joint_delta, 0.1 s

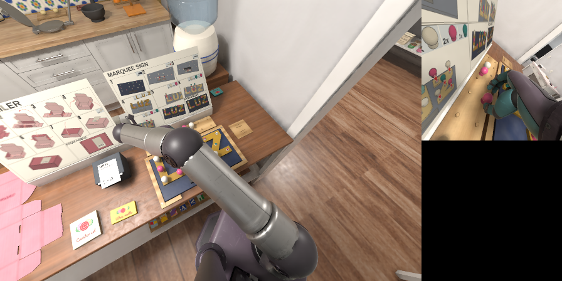R joints -78 68 10 51 130 -91 -49, 285 552 44, 17 -12 -98, 80 -56 20, 32, tips 15 23 124, 24 71 126, 6 70 125, -10 40 66, -21 39 59. Torso joints 688. Base. Camera 2 187 718, 46 22 -86, 44 -90 0

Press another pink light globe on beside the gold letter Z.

R499505499501497504507501t500500500i500500500m500500500r500500500l500500500 B500500500
